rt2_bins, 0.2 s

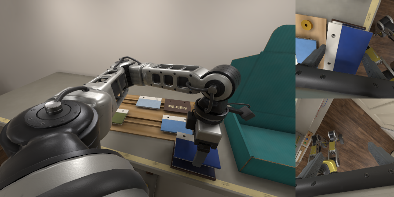R 252 -315 329, 0 0 -100, 0 -100 0, 110. L 330 181 72, 0 0 -100, -76 -65 0, 89. Base. Head 57 34. Camera 88 74 392, 45 69 -56, 84 -55 0

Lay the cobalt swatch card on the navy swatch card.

0 128 128 128 128 128 128 0 129 128 124 128 128 128 60 128 128 128 128 128
